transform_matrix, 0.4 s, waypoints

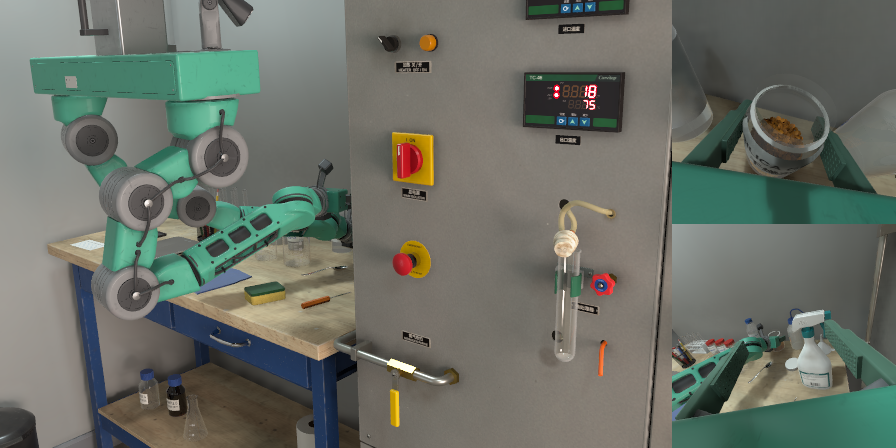R 406 -190 298, 94 32 -7, 33 -95 0, 104. L 778 40 55, 91 4 -42, 4 -100 0, 79. Base. Camera -783 -1343 649, 69 68 -25, 70 -72 -4
right matrix: 0.066 0.326 0.943 0.406 0.022 -0.945 0.325 -0.190 0.998 -0.001 -0.070 0.298; gripper: 0.104
left matrix: 0.423 0.038 0.905 0.778 0.014 -0.999 0.035 0.040 0.906 -0.002 -0.423 0.055; gripper: 0.079
base: 0.000 0.000 0.000

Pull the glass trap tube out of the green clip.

right matrix: 0.067 0.325 0.943 0.406 0.020 -0.946 0.325 -0.190 0.998 -0.003 -0.069 0.298
left matrix: 0.423 0.038 0.905 0.777 0.014 -0.999 0.036 0.040 0.906 -0.003 -0.424 0.063; gripper: 0.073
